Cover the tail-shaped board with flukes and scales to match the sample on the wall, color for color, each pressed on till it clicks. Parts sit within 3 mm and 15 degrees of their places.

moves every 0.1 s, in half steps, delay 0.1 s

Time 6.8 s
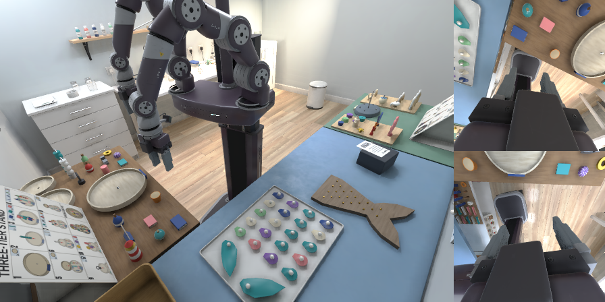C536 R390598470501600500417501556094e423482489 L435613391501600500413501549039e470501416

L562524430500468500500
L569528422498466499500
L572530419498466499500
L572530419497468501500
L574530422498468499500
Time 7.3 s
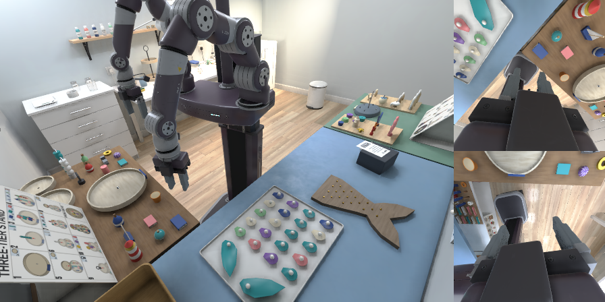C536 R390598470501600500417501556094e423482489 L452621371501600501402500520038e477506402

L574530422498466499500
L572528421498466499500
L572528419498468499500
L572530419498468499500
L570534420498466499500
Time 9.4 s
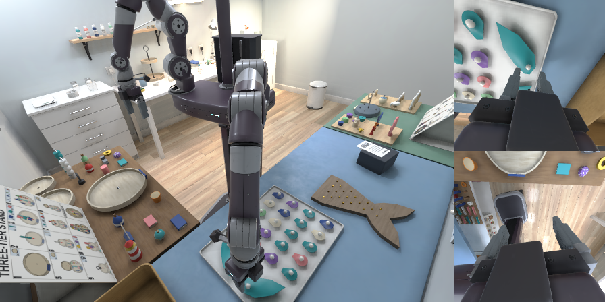C536 R390598470501600501417501556094e423482489 L499657316500600500427500431038e506553367

L506534502
L506536502
L503528503
L501516504
hold
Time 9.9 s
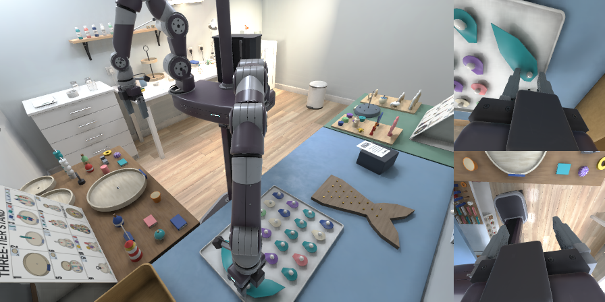C536 R390598470501600501417501556094e423482489 L500664316500600501428501431038e506560367

hold
L499496502499500502462
hold
hold
hold
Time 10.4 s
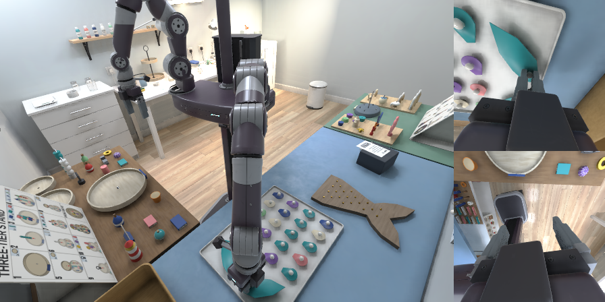C536 R390598470501600501417501556094e423482489 L500665317499600500428500431012e507560367

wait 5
L501496504
hold
hold
hold
L500494500
L500476500
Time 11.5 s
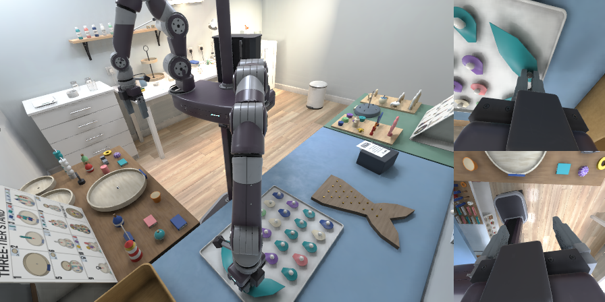C536 R390598470501600501417501556094e423482489 L500664317499600500428500431012e507560367

L503456503
L525446515
L550448526501500498500
L576464537
L594482547
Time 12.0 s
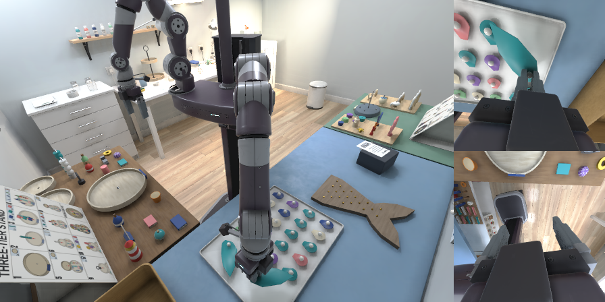C536 R390598470501600501417501556094e423482489 L507653320500600499428499431012e510547368

L603494552
L603498550
L603498550
L603498552
L603498552
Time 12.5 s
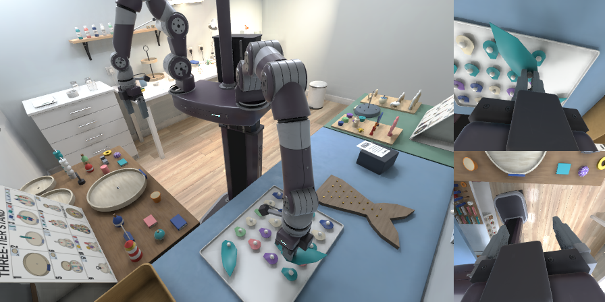C536 R390598470501600501417501556094e423482489 L535652333499600500428499431012e527538371

L603500552
L603498552
L603498552
L603498550
L603498552
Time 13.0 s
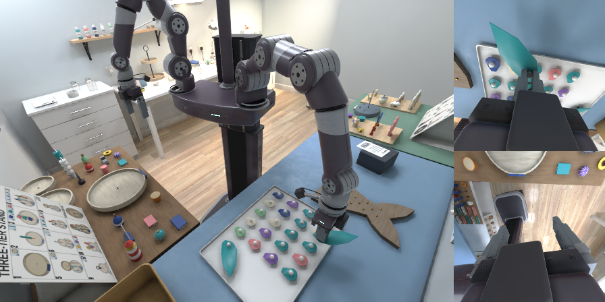C536 R390598470501600500417501556094e423482489 L562652346499600500428499431012e546535378

L601498552
L603498552
L603498552
L601500552
L601500552
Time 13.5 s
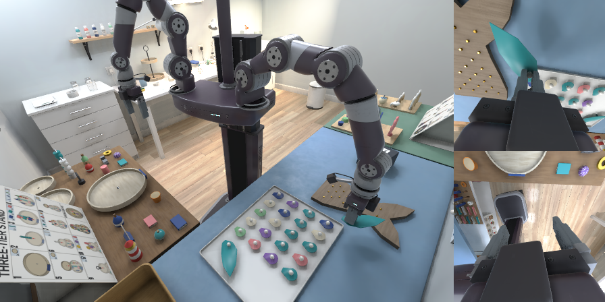C536 R390598470501600500417501556094e423482489 L590652360499600500428499431012e564537388

L601498550
L596498548
L586498544
L576500539
L565500533
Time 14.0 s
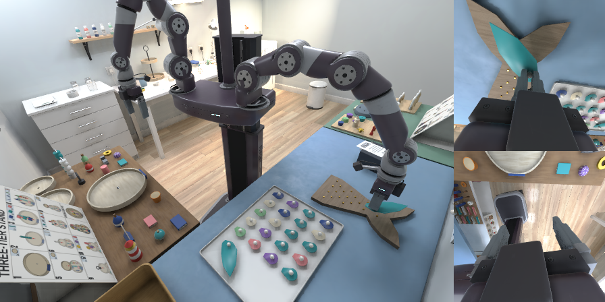C536 R390598470501600500417501556094e423482489 L615652372499600500428499431012e577543398

L550502526499500497500
L538504519
L523504512
L512504508
L505502504
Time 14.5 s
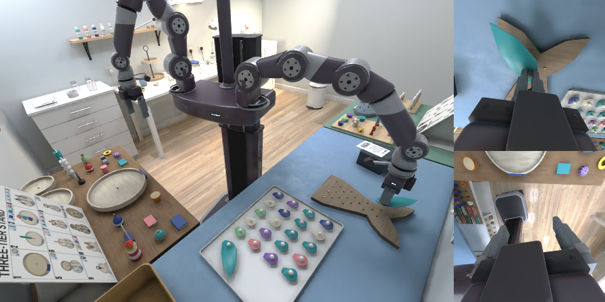C536 R390598470501600500417501556094e423482489 L626654377499600500428499431012e583550404

hold
hold
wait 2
L492504499
L487510500
L490510499
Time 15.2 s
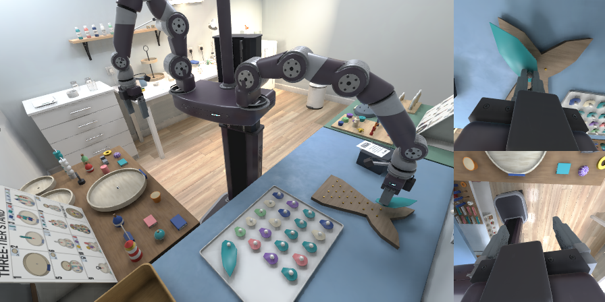C536 R390598470501600500417500556094e423482489 L626655378499600500428499431012e583551404

L496510501501502498500
L497516501
L497520501500500500500
L497518501
L500514500
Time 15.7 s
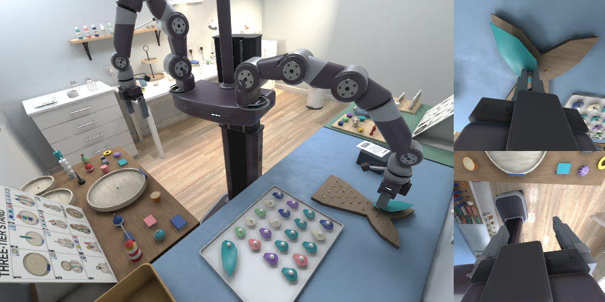C536 R390598470501600500417501556094e423482489 L625660377500600500427500431012e583554403

L499514502
L497514501
L497518501
L496522501
hold
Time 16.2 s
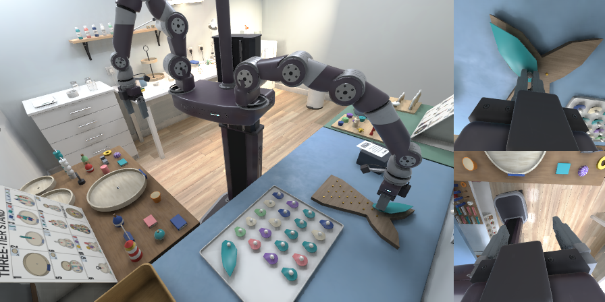C536 R390598471501600500417501556094e423482489 L626662377501600500427500431012e583557403

L495520502
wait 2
L495512502
L495504502501500503512
L495502502
hold
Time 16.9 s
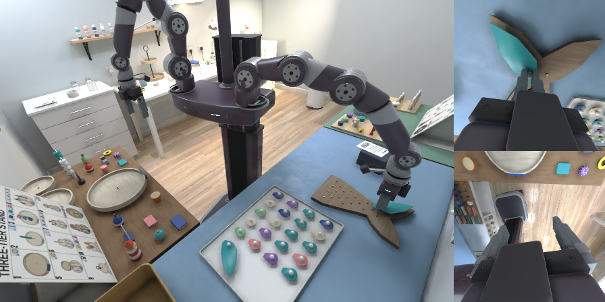C536 R390598470501600500417501556094e423482489 L625662377500600500427500431023e583557404

hold
L497492501
L498476499
L494460498
L470452494
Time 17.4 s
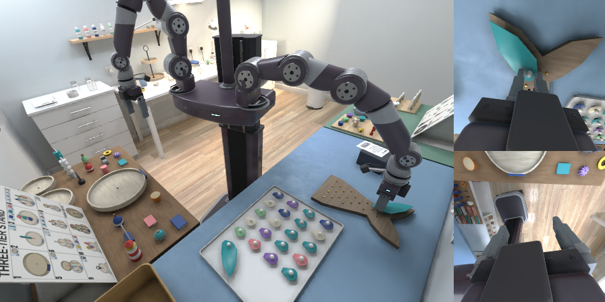C536 R390598470501600500417500556094e423482489 L625660377500600500427500431024e583555404

L442456491
L417472484
L400488478500500500514
L393496478
L393498478
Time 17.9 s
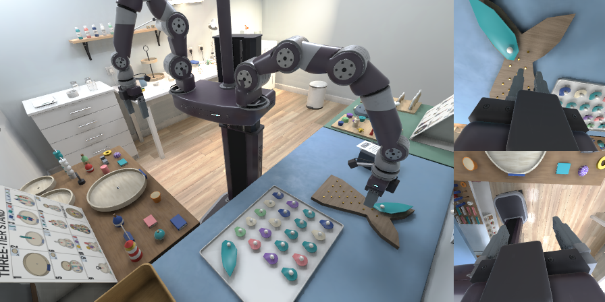C536 R390598470501600501417500556094e423482489 L608652374501600500427500431038e575539399

L393498478
L393498480
L391498479
L391500477
L391500477501500503500
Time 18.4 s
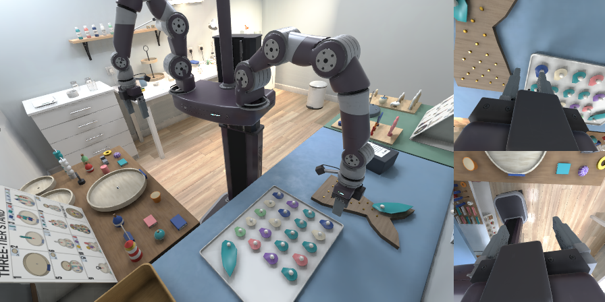C536 R390598470501600501417500556094e423482489 L580652368501600500427501431038e561531390

L391500479
L391498479
L391498479
L393498478
L391500479
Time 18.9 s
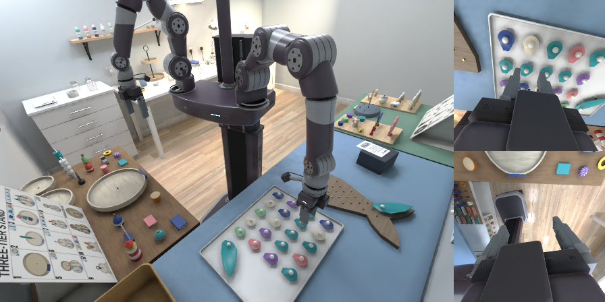C536 R390598470501600501417500556094e423482489 L551652362501600500427501431038e542528382

L391500479
L391498477
L393498478
L393500480
L391500479
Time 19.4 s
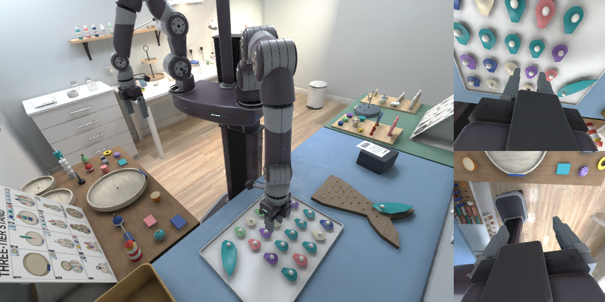C536 R390598470501600501417500556094e423482489 L522652356501600501427501431038e520528377

L393498478
L401500481
L410504484
L428508488
L444512489
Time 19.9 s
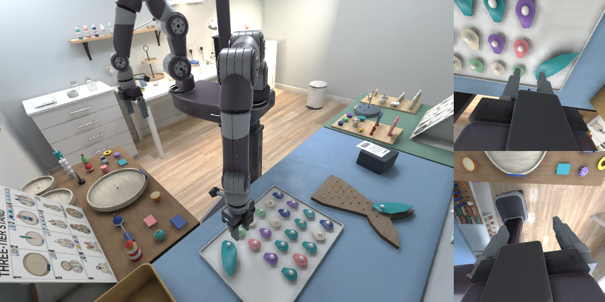C536 R390598470501600501417500556094e423482489 L495652351501600501427501431038e500531377

L465514492
L484514497
L494510500
L497502501499500502500
hold
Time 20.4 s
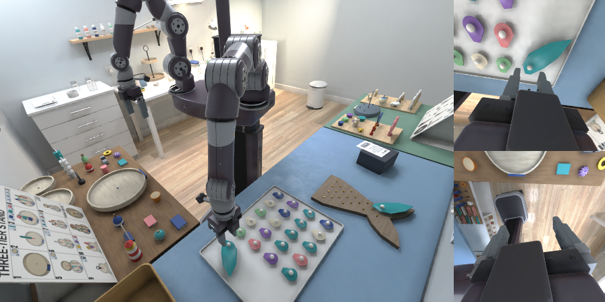C536 R390598470501600500417501556094e423482489 L487656349501600500428501431038e495536376

hold
hold
L501520503
L501542503
L499542502
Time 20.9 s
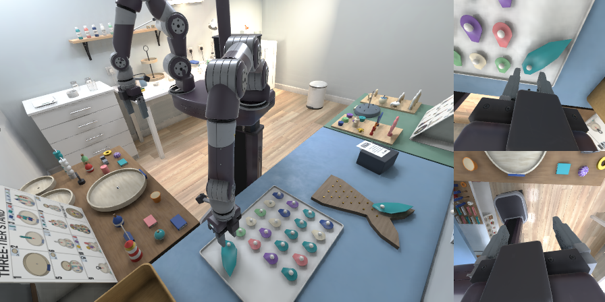C536 R390598470501600500417501556094e423482489 L486658349500600500428500431038e495537376

L500530500
L501514503
hold
L501498503
L501500503500500500462
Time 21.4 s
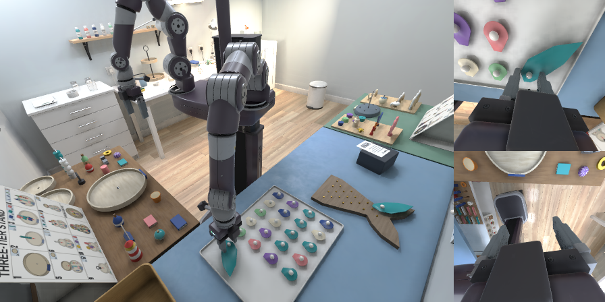C536 R390598470501600500417501556094e423482489 L486665349500600500428500431038e494544375

hold
hold
hold
hold
hold
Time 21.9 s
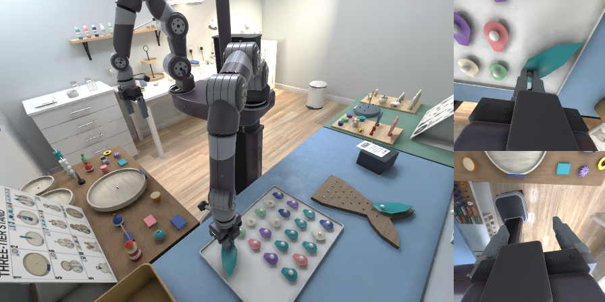C536 R390598470501600501417501556094e423482489 L486665349500600500428500431012e494544374

hold
hold
L500486500
L500466500
L511450504
L533444507
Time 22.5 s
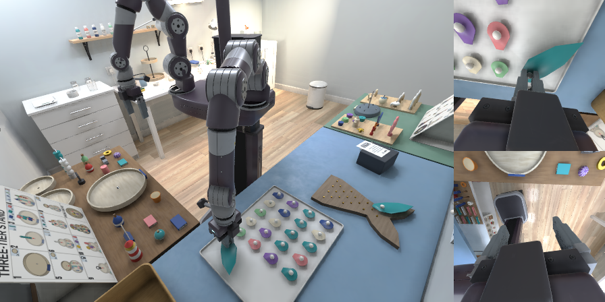C536 R390598470501600501417501556094e423482489 L487660349500600500428500431012e495541375

L562452511500500500500
L590472516
L605488519
L610496519
L610498519
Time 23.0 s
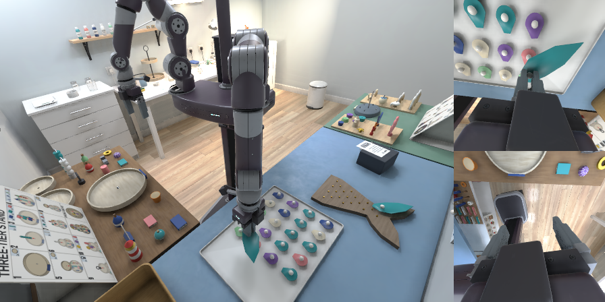C536 R390598470501600500417501556094e423482489 L507652352499600500428499431012e508530376

L609498521
L609500521
L609500521
L609500521
L609498521499498497500
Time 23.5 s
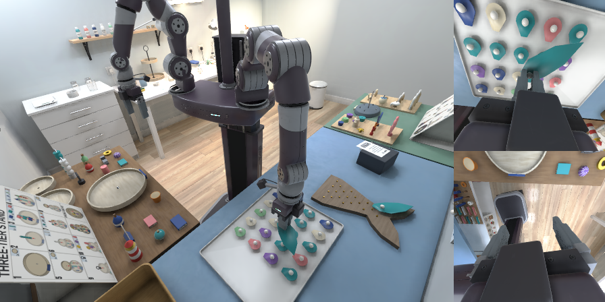C536 R390598470501600500417501556094e423482489 L536652357499600500427499431012e530529378

L609498521
L609500521
L609500521
L610498519
L607498520
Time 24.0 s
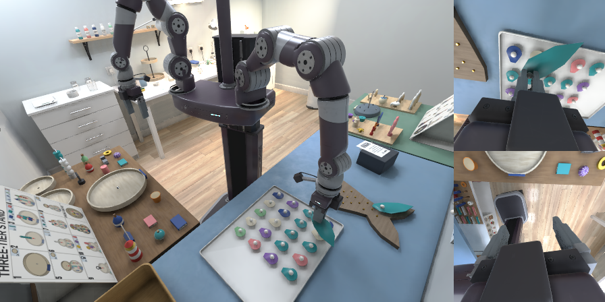C536 R390598470501600500417501556094e423482489 L565652362499600500428499431012e550530384

L607500522
L607500520
L607498520
L605498519
L597500519
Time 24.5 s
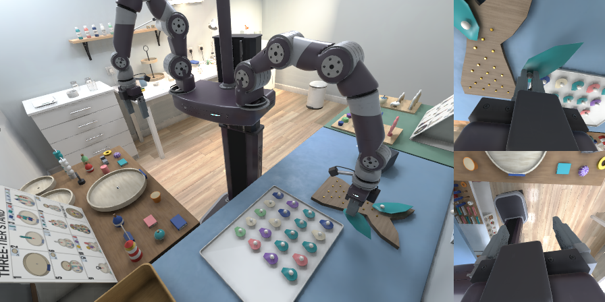C536 R390598470501600500417501556094e423482489 L594652366499600500428499431012e567536392

L585500517
L573502515
L559504512
L545506509
L532508507
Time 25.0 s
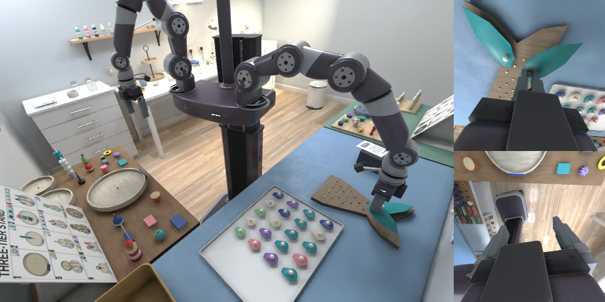C536 R390598470501600500417501556094e423482489 L615653370499600500428499430012e577544398

L516508503
L506506502
hold
hold
hold
hold
